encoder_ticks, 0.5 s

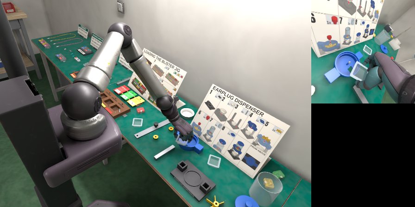R joints -37 75 -38 105 -8 4 98, 506 -70 879, 0 0 -100, 43 -90 0, 37, tips 15 11 124, 15 81 125, 6 44 72, -10 40 64, -21 39 58. Torso joints 863. Base. Camera -107 -524 1683, 53 58 -62, 77 -64 5
1630,2905,1616,3237,1956,2091,3162,37,15,11,124,15,81,125,6,44,72,-10,40,64,-21,39,58,863,0,0,2048

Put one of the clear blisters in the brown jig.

1355,2901,1618,3279,1999,2089,3168,34,15,12,124,15,81,125,6,44,72,-10,40,65,-21,39,59,863,0,0,2048
